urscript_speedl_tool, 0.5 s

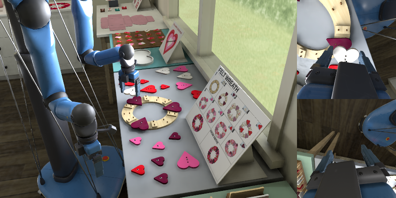R -232 728 727, 0 100 0, -57 0 82, 90. L -126 729 1246, 1 100 1, -87 0 50, 82. Base. Camera 795, -2 53 85, 100 4 0

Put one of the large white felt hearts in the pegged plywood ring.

speedl(in_tool([0.000, 0.000, 0.000, 0.00, 0.00, 0.00]), a=5) # right
rq_move(10) # right
speedl(in_tool([0.221, -0.069, 0.027, 0.00, 0.01, 1.60]), a=5) # left
rq_move(33) # left
set_base([0.000, 0.000, 0.000])
